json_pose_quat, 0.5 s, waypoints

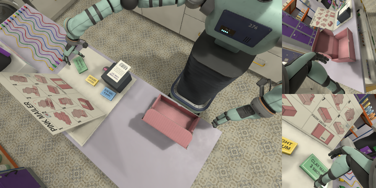R 603 -644 924, 1 0 -100, 92 -38 1, 77, tips 13 -5 105, 18 84 106, 4 84 106. L 469 149 1035, 12 16 -98, -76 65 2, 81, tips 13 11 103, 18 -89 104, 3 -90 105. Base. Camera 698 -23 1591, -21 -26 -94, -61 79 -9
{"right": {"position": [0.603, -0.644, 0.924], "rotation": [0.004, 0.831, 0.556, 0.002], "gripper": 0.077, "thumb": [0.013, -0.005, 0.105], "index": [0.018, 0.084, 0.106], "middle": [0.004, 0.084, 0.106]}, "left": {"position": [0.469, 0.149, 1.035], "rotation": [0.090, -0.415, 0.904, 0.050], "gripper": 0.081, "thumb": [0.013, 0.011, 0.103], "index": [0.018, -0.089, 0.104], "middle": [0.003, -0.090, 0.105]}, "base": [0.000, 0.000, 0.000]}

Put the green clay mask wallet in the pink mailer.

{"right": {"position": [0.606, -0.650, 0.874], "rotation": [0.003, 0.835, 0.550, 0.002], "gripper": 0.076, "index": [0.018, 0.084, 0.105]}, "left": {"position": [0.470, 0.149, 1.035], "thumb": [0.013, 0.010, 0.103], "index": [0.018, -0.090, 0.104], "middle": [0.003, -0.089, 0.106]}}
